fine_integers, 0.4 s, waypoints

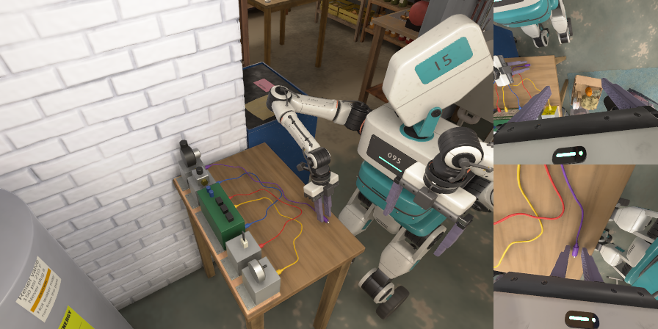R 334 -84 23, -1 26 -97, -100 -3 0, 29. L 390 215 344, 0 0 -100, 0 100 0, 128. Base. Camera 935 356 994, -38 -61 -70, -83 56 -5
33363,-8414,2272,-21158,20526,2796,2878,39020,21458,34404,7,31414,10,12800,0,0,0

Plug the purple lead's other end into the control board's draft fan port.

33399,-8380,1544,-21142,20525,2786,2878,39035,21471,34387,3,31418,5,12800,5,0,1
